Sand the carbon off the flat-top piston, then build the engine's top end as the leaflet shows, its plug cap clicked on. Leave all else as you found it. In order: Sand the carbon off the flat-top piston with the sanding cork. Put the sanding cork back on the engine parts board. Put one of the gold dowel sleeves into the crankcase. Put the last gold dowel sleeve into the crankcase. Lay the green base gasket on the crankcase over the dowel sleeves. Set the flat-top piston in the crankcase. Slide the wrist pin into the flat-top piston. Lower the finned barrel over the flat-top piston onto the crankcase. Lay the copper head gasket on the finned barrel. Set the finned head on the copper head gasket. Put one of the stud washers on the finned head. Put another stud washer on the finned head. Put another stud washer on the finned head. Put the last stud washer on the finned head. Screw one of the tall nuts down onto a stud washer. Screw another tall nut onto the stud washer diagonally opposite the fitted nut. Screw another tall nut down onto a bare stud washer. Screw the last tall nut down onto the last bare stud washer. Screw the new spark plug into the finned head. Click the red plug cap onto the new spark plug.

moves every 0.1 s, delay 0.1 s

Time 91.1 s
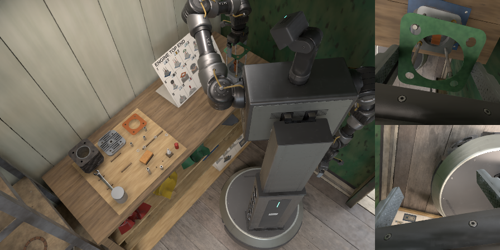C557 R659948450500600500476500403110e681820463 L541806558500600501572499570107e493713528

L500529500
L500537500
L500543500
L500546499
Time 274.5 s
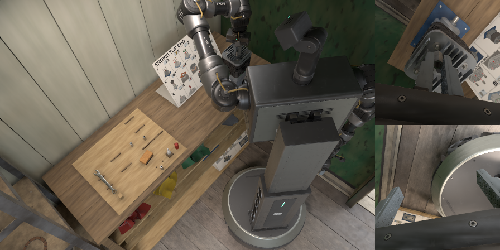C557 R662949454500600500480500402110e683820467 L540796545500600500407500537012e489704521

L501508499
L501515499
L500516499
L500512500
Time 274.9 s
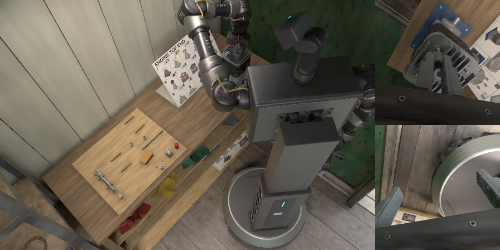C557 R662949454500600500480500402110e683820467 L540801545500600500407500537012e489708522

L500510500
L500507500500504500500
L500504500500524500500
L500501499500546500500e503492499
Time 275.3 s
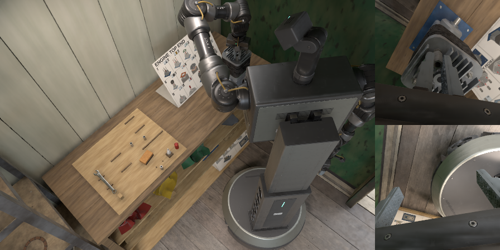C557 R662949454500600500480500402110e683820467 L540804545500600500412500548012e489709523

L500501499500559500500
L500501500500562500500e505489498
L500501500500562500500
L500501500500562500500
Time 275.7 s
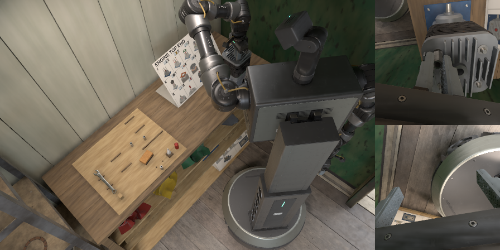C557 R662949454500600500480500402110e683820467 L540804545500600500478500598012e491705522

L500501500500562500500e506491498
L500501500500561500500
L500501500500562500500e507489497
L500501500500563500500
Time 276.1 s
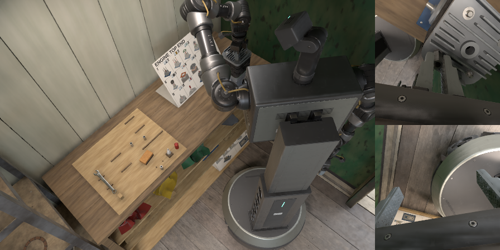C557 R662949454500600500480500402110e683820467 L540804545500600500551500586012e493703521

L500501500500562500500e502496499
L500501500500561500500
L500501500500561499500
L500501500500561500500e498503501
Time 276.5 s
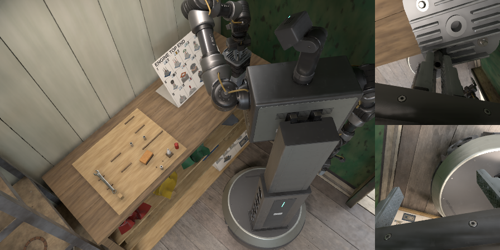C557 R662949454500600500480500402110e683820467 L540804545500600500599500515012e495700521

L500501500500561500500
L500501500500561499500e497502500
L500501500500562499500e499502500
L500501500500561500500
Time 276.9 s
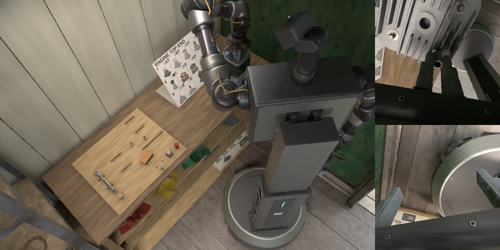C557 R661949454500600500480500402110e683820467 L540804545500600500568500426012e494700521

L500501500500561500500e499502501
L500501500500561500500
L500501500500562500500
L500501500500563500500e498503501
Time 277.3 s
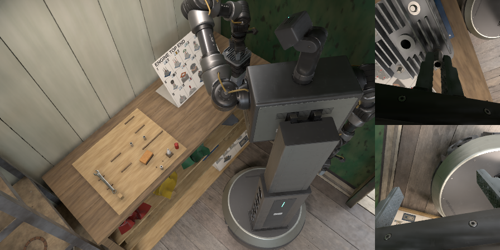C557 R662949454500600500480500402110e683820467 L540804545500600500487500401012e495699521

L501501500500562500500
L501501500500557500500
L500501500500538500500
hold
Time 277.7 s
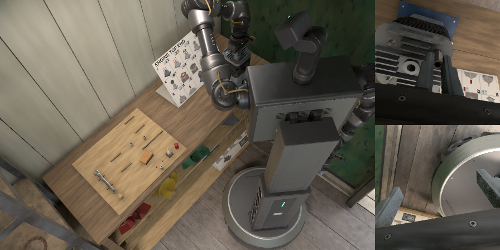C557 R662949454500600500480500402110e683820467 L540804545500600500423500436012e495699521

hold
hold
L500500500500500500500
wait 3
L500500500500500500510
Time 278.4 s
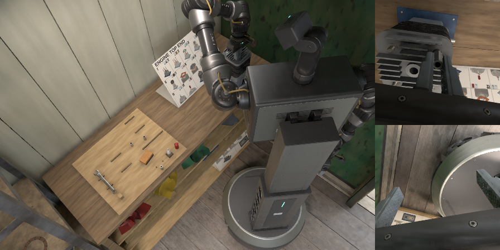C557 R662949454500600500480500402110e683820467 L540804545500600500421500438012e495699520

L500500500500500500509
hold
hold
L500500500500490500500
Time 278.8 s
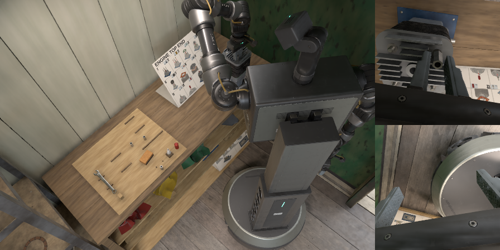C557 R662949454500600500480500402110e683820467 L540804545500600500421500438021e495699520

L500500500500468500500
L500501500500449500500
L500501499500440500500
L500500500500438500500e494509502
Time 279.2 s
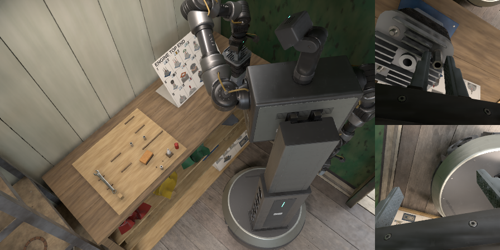C557 R662949454500600500480500402110e683820467 L540804545500600500460500408021e494701521

L500500499500438500500
L500500500500438500500
L500500500500438500500
L500500500500438500500e496508502
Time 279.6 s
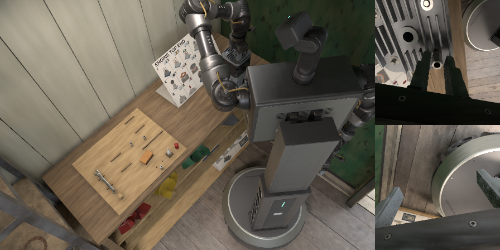C557 R662949454500600500480500402110e683820467 L540804545500600500555500416021e491707522

L500500500500439500500
L500500500500439500500
L500500500500438500500
L500500500500438500500e497507501
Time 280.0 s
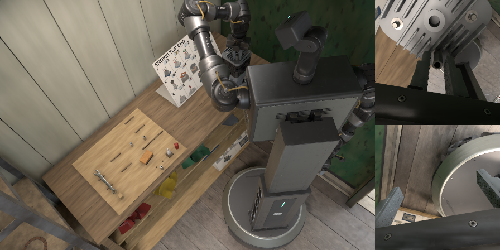C557 R662949454500600500480500402110e683820467 L540804545500600500599500488021e489711523

L500500500500438500500
L500499500500438500500e500501500
L500500499500438500500e501498500
L500500499500439500500
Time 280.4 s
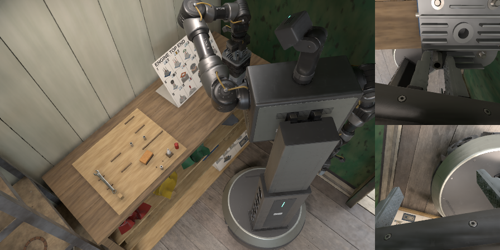C557 R662949454500600500480500402110e683820467 L540804545500600500573500568021e488711523

L500500500499439500500e500500500
L500500500499439500500e501496499
L500500500500438500500
L500500500500439500500e499501500
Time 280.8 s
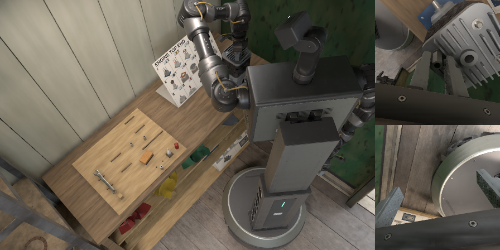C557 R661949454500600500480500402110e683820467 L540804545500600500494500600021e488712523

L500500500500439500500e501498500
L500499500500439500500
L500499499500438500500e498506501
L500500500499447500500
